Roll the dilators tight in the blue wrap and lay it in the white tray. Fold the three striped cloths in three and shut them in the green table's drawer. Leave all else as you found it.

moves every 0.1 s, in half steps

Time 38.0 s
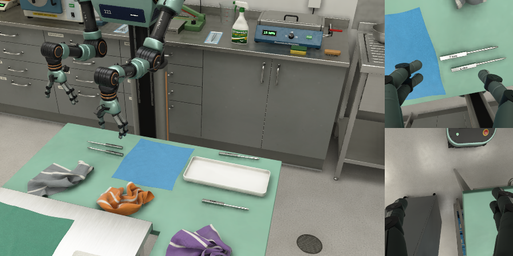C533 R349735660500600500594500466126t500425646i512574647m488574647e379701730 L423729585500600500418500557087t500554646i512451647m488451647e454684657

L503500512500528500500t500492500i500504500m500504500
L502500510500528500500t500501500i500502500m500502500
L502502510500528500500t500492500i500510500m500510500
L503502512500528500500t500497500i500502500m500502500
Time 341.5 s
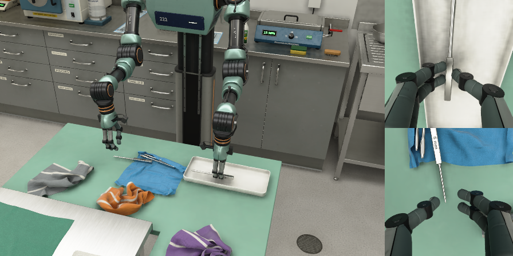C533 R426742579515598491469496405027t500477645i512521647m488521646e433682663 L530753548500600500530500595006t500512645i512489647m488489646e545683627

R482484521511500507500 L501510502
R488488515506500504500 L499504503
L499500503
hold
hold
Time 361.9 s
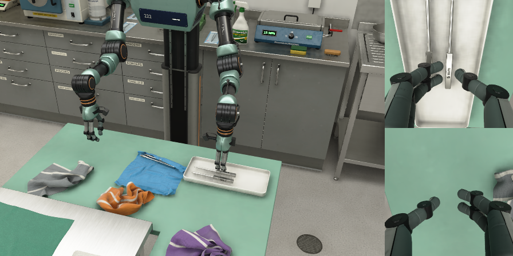C533 R405740592512599496469500405027t500477645i512521647m488521646e414682673 L533749557500600500530500595018t500518645i512483646m488483646e541682637

L483488511504504499500m500495500
L468480518508504497500i500495500
L456474525511506496500
L446474533515508494500
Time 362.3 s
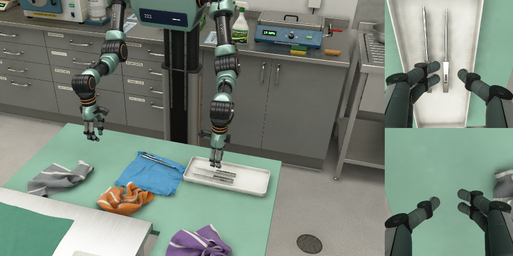C533 R405740592512599496469500405027t500477645i512521647m488521646e415682673 L528747560501600504533496594027t500523645i512479646m488479647e537683637

L436478541519508493500
L435486548521508492500
L436490551520508490500
L437494555520508490500
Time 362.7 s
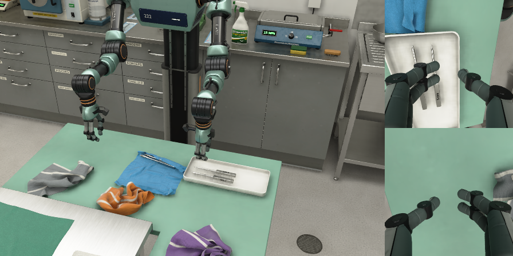C533 R405740592512599496469500405027t500477645i512521647m488521646e415682673 L514743570508598518538480590028t500523645i512478646m488478647e526683637

L441494558520508490500
L448496556519508493500
L456498548517506494500
L471498536513504495500
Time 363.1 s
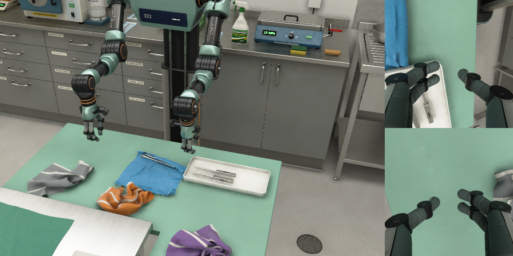C533 R405740592512599496469500405027t500477645i512521647m488521646e415682673 L503743581515594531542466584028t500523645i512478646m488478647e517684640

L483498523508502497500
L492498514
hold
hold
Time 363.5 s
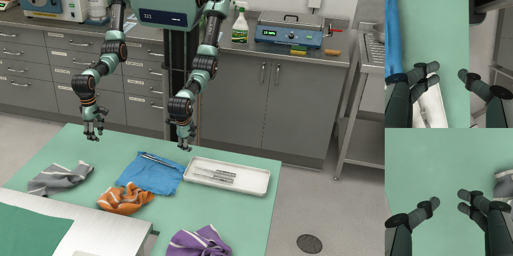C533 R405740592512599496469500405027t500477645i512521647m488521646e415682673 L500743584516593534542462583028t500523645i512478646m488478647e515685640

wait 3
L503498501
L504498500
L503498501
hold
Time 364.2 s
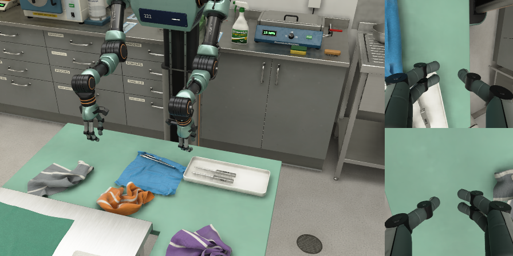C533 R405740592512599496469500405027t500477645i512521647m488521646e415682673 L501743583516593534542462583028t500523645i512478646m488478647e515684640

L499498503
B501500500
B508499500
B521498500
B534497500
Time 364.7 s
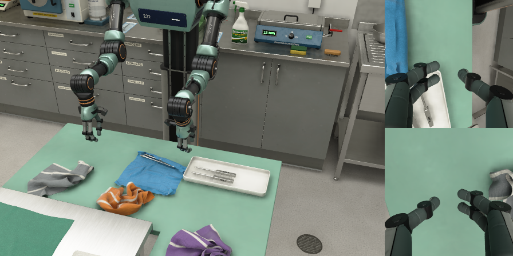C533 R403739589511599495469499405027t500477645i512521647m488521646e413682670 L499742580516593533542463583028t500523645i512478646m488478647e514684637

B543496500
B544495500
B538496500
B526497500
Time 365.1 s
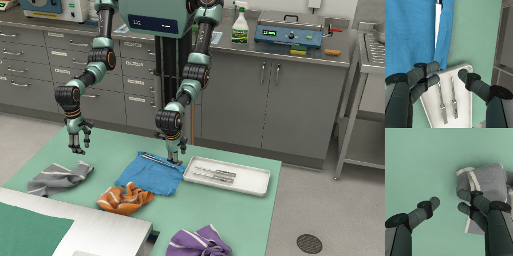C533 R395741571512599497469501405027t500477645i512521647m488521646e406682653 L491744562517592534542462582028t500523645i512478646m488478647e506684620

hold
hold
hold
hold
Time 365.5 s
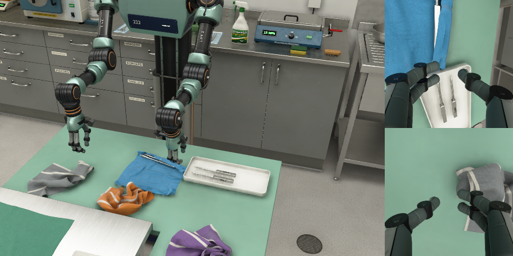C533 R395740571512599496469499405027t500477645i512521647m488521646e405683652 L491742563516593533542463583028t500523645i512478646m488478647e506685619

hold
hold
hold
hold
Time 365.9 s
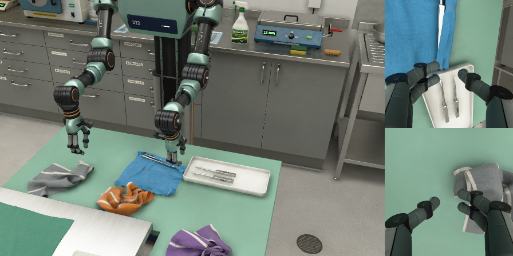C533 R395741570512599496469500405027t500477645i512521647m488521646e405682651 L491743561517593534542462583028t500523645i512478646m488478647e505684618

hold
hold
hold
Lt500495500i500505500m500505500
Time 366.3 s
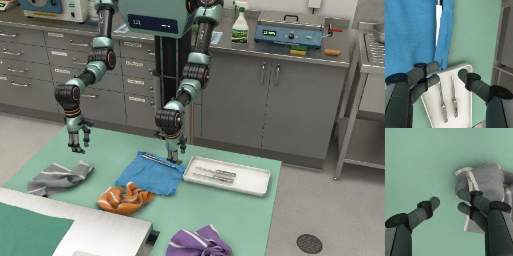C533 R395740571512599496469500405027t500477645i512521647m488521646e405682651 L491743562516593534542463583028t500523645i512478646m488478647e505684618

L497500499496502501500
L498502501494504502500m500505500
L497506503491506505500t500499500i500501500m500501500
L496510501489506506500t500495499i500504499m500504499
